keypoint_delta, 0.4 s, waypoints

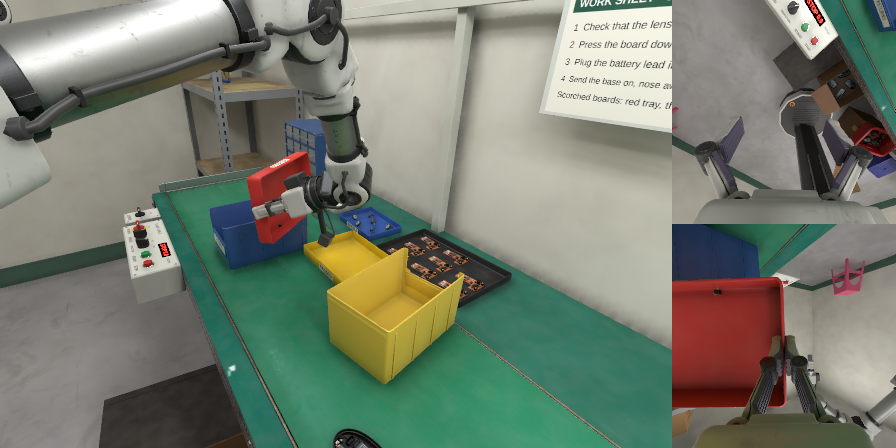R -156 308 689, -84 41 35, -38 0 -92, 2. L -634 157 746, 0 100 0, 97 0 -24, 96. Camera 531, 0 44 90, 100 1 0

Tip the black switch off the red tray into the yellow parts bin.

R570502423512497520512497530 L501500499499499501499499501
